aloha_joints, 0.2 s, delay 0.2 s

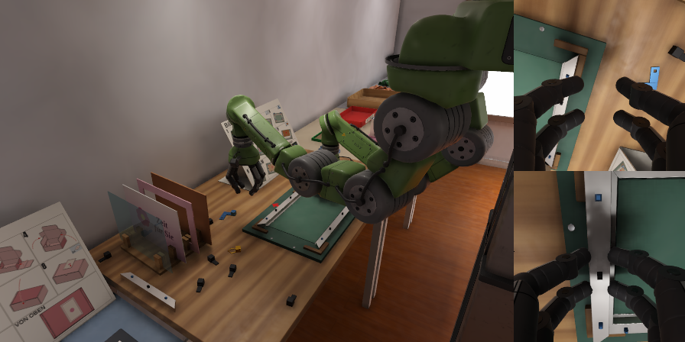R joints 8 -20 48 88 114 157 14, 424 -240 46, 0 3 -100, -1 100 3, 14, tips 19 -14 146, 18 15 146, -18 15 146, -18 -15 146. L joints -17 20 50 43 116 153 -32, 576 42 144, -3 -1 -100, 96 27 -3, 29, tips 18 23 146, 18 -23 146, -18 -22 146, -18 23 146. Torso joints 721. Base. Camera -10 782 668, 53 -72 -44, -82 -58 -3
[-0.297, 0.356, 0.879, 0.747, 2.030, 2.673, -0.552, 0.23, 0.018, 0.023, 0.146, 0.018, -0.023, 0.146, -0.018, -0.022, 0.146, -0.018, 0.023, 0.146, 0.144, -0.341, 0.832, 1.533, 1.987, 2.747, 0.239, 0.11, 0.019, -0.014, 0.146, 0.018, 0.015, 0.146, -0.018, 0.015, 0.146, -0.018, -0.015, 0.146, 0.721, 0.000, 0.000, 0.000]

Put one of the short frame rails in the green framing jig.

[-0.297, 0.356, 0.881, 0.744, 2.028, 2.675, -0.553, 0.23, 0.018, 0.022, 0.146, 0.018, -0.022, 0.146, -0.018, -0.022, 0.146, -0.018, 0.022, 0.146, 0.133, -0.348, 0.825, 1.525, 2.048, 2.673, 0.310, 0.00, 0.019, 0.007, 0.135, 0.018, -0.016, 0.129, -0.018, -0.015, 0.130, -0.018, 0.015, 0.130, 0.720, 0.000, 0.000, 0.000]
